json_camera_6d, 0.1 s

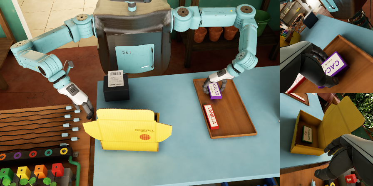R -226 71 1021, 4 68 73, 78 43 -45, 57, tips 15 11 124, 21 83 126, 4 83 125. L 363 -17 1250, 4 68 73, 100 -5 -1, 54, tips 15 -10 125, 21 -79 125, 4 -80 125. Base. Camera 1796, -4 -68 -73
{"right": {"position": [-0.226, 0.071, 1.021], "rotation": [0.620, -0.588, 0.520, 0.784, 0.431, -0.447], "gripper": 0.057, "thumb": [0.015, 0.011, 0.124], "index": [0.021, 0.083, 0.126], "middle": [0.004, 0.083, 0.125]}, "left": {"position": [0.363, -0.017, 1.250], "rotation": [-0.024, -0.728, 0.685, 0.999, -0.046, -0.014], "gripper": 0.054, "thumb": [0.015, -0.010, 0.125], "index": [0.021, -0.079, 0.125], "middle": [0.004, -0.080, 0.125]}, "base": [0.000, 0.000, 0.000]}

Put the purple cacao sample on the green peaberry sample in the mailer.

{"right": {"position": [-0.226, 0.071, 1.021], "rotation": [0.620, -0.588, 0.520, 0.784, 0.431, -0.447], "gripper": 0.057, "thumb": [0.015, 0.012, 0.124], "index": [0.021, 0.083, 0.126], "middle": [0.004, 0.082, 0.125]}, "left": {"position": [0.363, -0.017, 1.250], "rotation": [-0.024, -0.728, 0.685, 0.999, -0.046, -0.013], "gripper": 0.038, "thumb": [0.015, -0.018, 0.124], "index": [0.021, -0.075, 0.125], "middle": [0.004, -0.079, 0.125]}, "base": [0.000, 0.000, 0.000]}
